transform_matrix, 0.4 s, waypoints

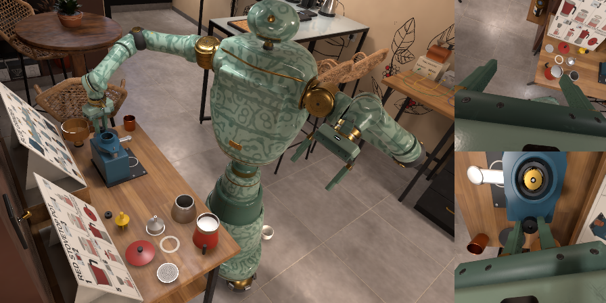R 389 -499 179, 0 1 -100, 100 -5 0, 25. L 378 343 463, 62 -22 -75, -29 -96 4, 110. Base. Camera 1052 425 1005, -69 -35 -63, -54 83 14
right matrix: 0.051 0.999 0.003 0.389 0.999 -0.051 0.009 -0.499 0.009 0.003 -1.000 0.179; gripper: 0.025
left matrix: 0.729 -0.292 0.620 0.378 -0.193 -0.955 -0.223 0.343 0.657 0.043 -0.753 0.463; gripper: 0.110
base: 0.000 0.000 0.000

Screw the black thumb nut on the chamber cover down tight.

right matrix: 0.110 0.994 0.005 0.388 0.994 -0.110 0.008 -0.499 0.009 0.004 -1.000 0.178; gripper: 0.040
